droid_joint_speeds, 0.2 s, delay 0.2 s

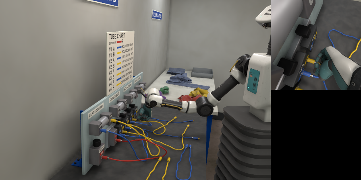R joints 29 14 70 -3 -81 121, 576 -396 894, 59 25 -77, -30 -81 -50, 0, tips 15 41 105, 18 58 108, 7 45 63, -10 43 56, -22 42 51. Torso joints 425. Base. Camera 694 1066 1510, -7 -96 -26, -100 6 3

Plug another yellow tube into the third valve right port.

[-0.13, 0.00, 0.24, 0.00, -0.10, 0.03, 1.00, 0.000, 0.000, 0.000, 0.000, 0.000, 0.000, 0.000, 0.000, 0.000, 0.000, 0.000, 0.000, 0.000, 0.000, 0.000, 0.000, 0.002, -0.001, 0.00]
